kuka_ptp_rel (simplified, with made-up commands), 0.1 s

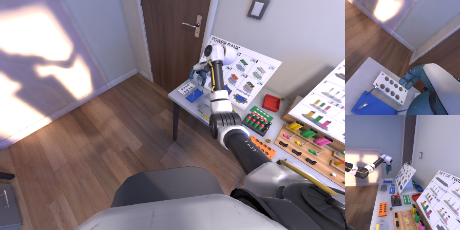R joints 49 7 70 29 -89 -36, 646 -222 134, 0 0 -100, 78 62 0, 64, tips 15 7 124, 23 87 126, 6 86 125, -10 40 66, -22 39 60. Torso joints 348. Base. Head -6 54. Camera 82 -12 637, 56 -6 -83, -11 -99 0

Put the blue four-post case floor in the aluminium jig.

PTP_REL {A1 -0.43, A2 -0.07, A3 -0.23, A4 -0.04, A5 0.62, A6 -0.25}
GRIP(64.5)
